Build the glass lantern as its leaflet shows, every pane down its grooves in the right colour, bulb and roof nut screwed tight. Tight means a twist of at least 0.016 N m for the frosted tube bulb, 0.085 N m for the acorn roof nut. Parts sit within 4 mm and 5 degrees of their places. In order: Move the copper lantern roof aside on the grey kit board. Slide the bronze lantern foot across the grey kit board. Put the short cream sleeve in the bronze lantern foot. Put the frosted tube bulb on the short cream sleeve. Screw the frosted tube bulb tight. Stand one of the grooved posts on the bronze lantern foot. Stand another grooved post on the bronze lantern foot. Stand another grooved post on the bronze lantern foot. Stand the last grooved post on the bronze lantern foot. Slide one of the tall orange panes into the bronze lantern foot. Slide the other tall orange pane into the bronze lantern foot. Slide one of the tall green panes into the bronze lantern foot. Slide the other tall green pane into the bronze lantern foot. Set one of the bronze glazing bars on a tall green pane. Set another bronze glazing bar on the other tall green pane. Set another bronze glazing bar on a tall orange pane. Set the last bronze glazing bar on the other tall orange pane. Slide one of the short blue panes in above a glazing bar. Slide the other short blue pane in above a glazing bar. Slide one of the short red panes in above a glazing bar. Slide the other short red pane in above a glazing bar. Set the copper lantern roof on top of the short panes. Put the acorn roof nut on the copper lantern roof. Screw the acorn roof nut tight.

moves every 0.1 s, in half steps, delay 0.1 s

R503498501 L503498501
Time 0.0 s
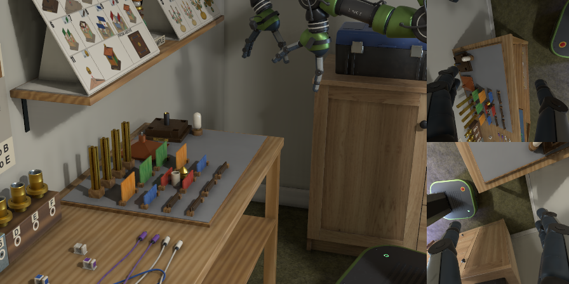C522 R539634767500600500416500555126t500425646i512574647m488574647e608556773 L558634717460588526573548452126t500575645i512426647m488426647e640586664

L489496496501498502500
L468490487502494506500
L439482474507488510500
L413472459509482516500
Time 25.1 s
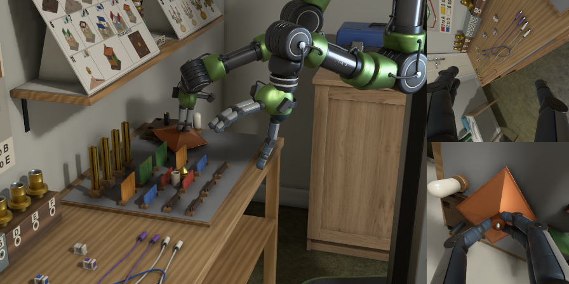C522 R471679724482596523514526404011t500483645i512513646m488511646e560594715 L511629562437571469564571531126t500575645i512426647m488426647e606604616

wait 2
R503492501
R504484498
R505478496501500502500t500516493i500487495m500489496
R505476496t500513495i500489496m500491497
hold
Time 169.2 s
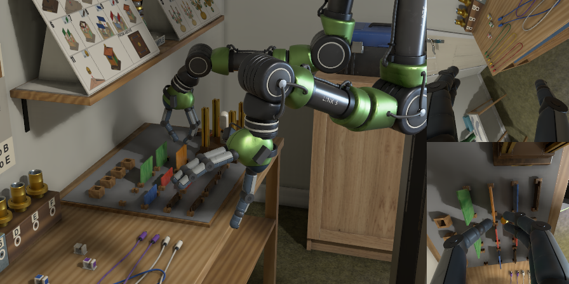C522 R473670680505600498595494470018t500482645i512517647m488517647e573605666 L495631503437571468564571531126t500575645i512426647m488426647e590605556

hold
hold
hold
hold
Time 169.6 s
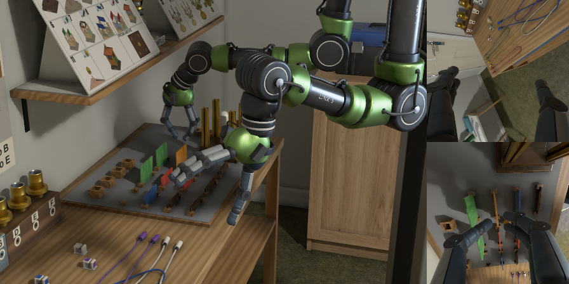C522 R473669680505600499595495470018t500482645i512517647m488517647e573605669 L495631503437571469563571532126t500575645i512426647m488426647e589605558

hold
hold
hold
hold
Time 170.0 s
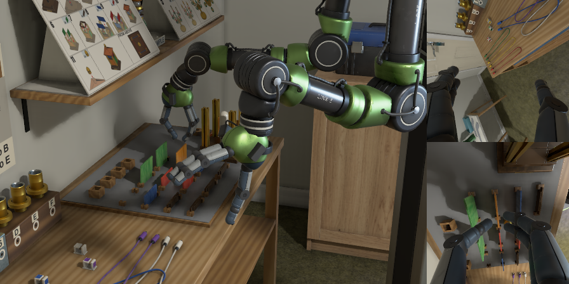C522 R472670682505600498595495469018t500482645i512517647m488517647e573605669 L494631504437571469564571531126t500575645i512426647m488426647e589605558

hold
hold
hold
hold
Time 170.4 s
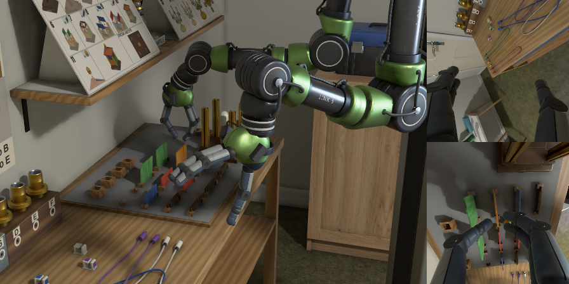C522 R473669681505600499595495469018t500482645i512517647m488517647e573605669 L494631503437571469563571532126t500575645i512426647m488426647e589605558

R502510504
R503520503
R503526503
R502526504
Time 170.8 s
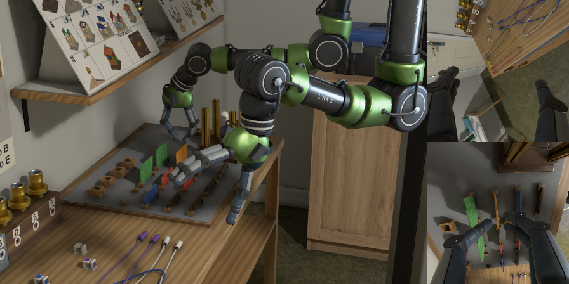C522 R473671682505600498595495469018t500482645i512517647m488517647e573605669 L494631504437571469563571532126t500575645i512426647m488426647e589605558

R502518504
hold
hold
hold
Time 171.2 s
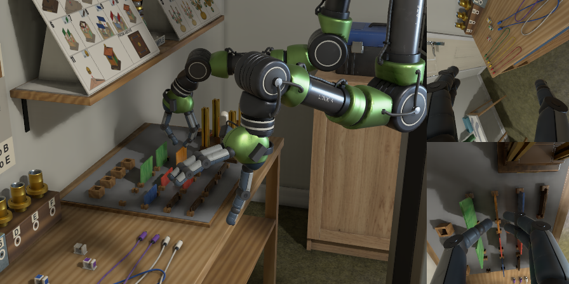C522 R473675682505600498595495469018t500482645i512517647m488517647e572605669 L494631504437571469563571532126t500575645i512426647m488426647e589605558

R502514499
R502530499t500504500i500496500m500495500
R500540500t500505500i500495500m500494500
R501538502i500495500
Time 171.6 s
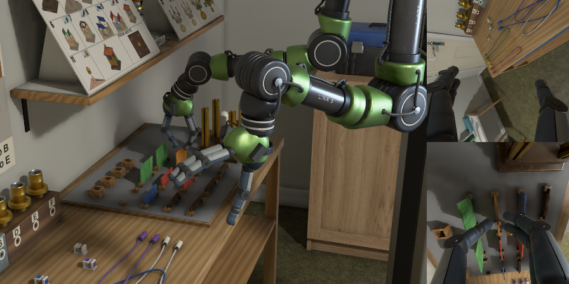C522 R473678682505600498595495469015t500483645i512516647m488515647e572605669 L494631504437571469563571532126t500575645i512426647m488426647e589605558

R501526502t500505500i500495500m500494500
Rt500505500i500495500m500494500
Rt500505500i500495500m500494500
Rt500505500i500495500m500495500
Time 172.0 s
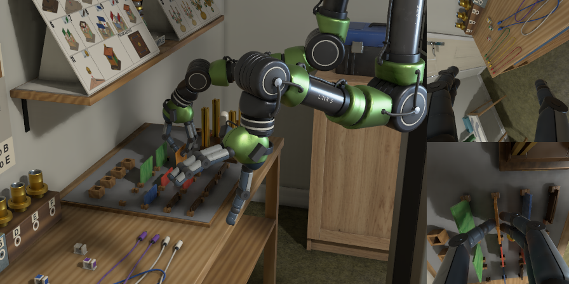C522 R473682682505600498595495469003t500489646i512510647m488509647e570605669 L494631504437571469563571532126t500575645i512426647m488426647e589605558

Rt500501500i500497500m500498499
Rt500504498i500498499m500496498
Rt500507496i500496497m500493496
Rt500509495i500494496m500492496
Ri500494497
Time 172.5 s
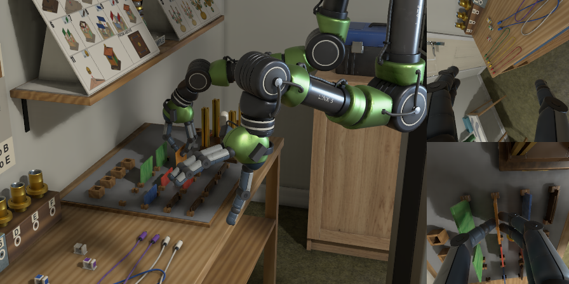C522 R473682682505600498595495469000t500490646i512508647m488508647e570605669 L494631504437571469563571532126t500575645i512426647m488426647e589605558

Rm500492497
Rt500508497
hold
R503488501
R503472501
R506450504500510500500
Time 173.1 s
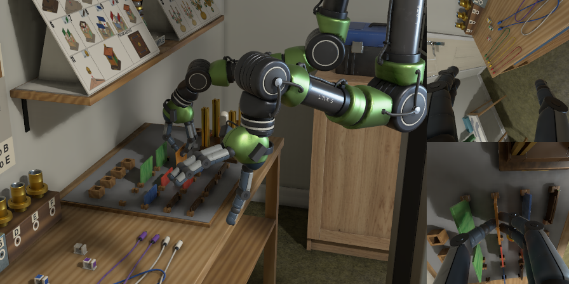C522 R473682682505600498595495470000t500491645i512508646m488507647e571605669 L494631504437571469563571532126t500575645i512426647m488426647e589605558

R516434511498526501500
R530422520496548502500
R542418527496570502500
R549418533496584502500
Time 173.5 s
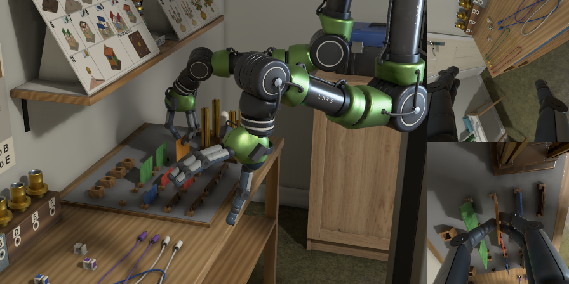C522 R475672684504600497591495458000t500491645i512508646m488507647e574605669 L494631504437571469563571532126t500575645i512426647m488426647e589605558

R553420536497590503500
R553424538497592503500
R555426537498592505500
R555428537498592505500
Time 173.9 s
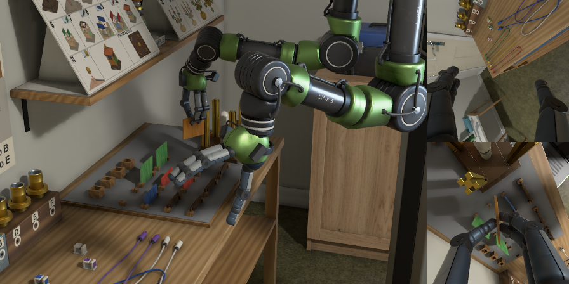C522 R483659689499600493560495420000t500491645i512508646m488507647e580605668 L494631504437571469563571532126t500575645i512426647m488426647e589605558

R555428537498592505500
R557434536499592503500
R558440534499592503500
R555454531500584500500
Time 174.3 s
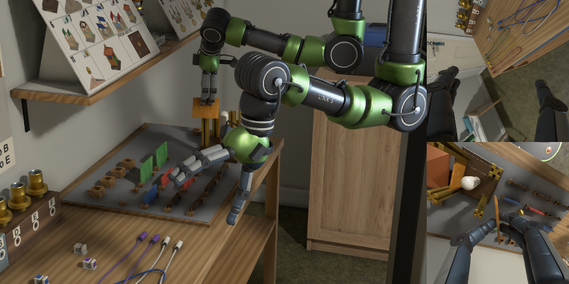C522 R492647695492599494511495401000t500491645i512508646m488507647e583605668 L494631504437571469563571532126t500575645i512426647m488426647e589605558

R546474526500570500500
R533490516501548497500
R519498509501526497500
hold
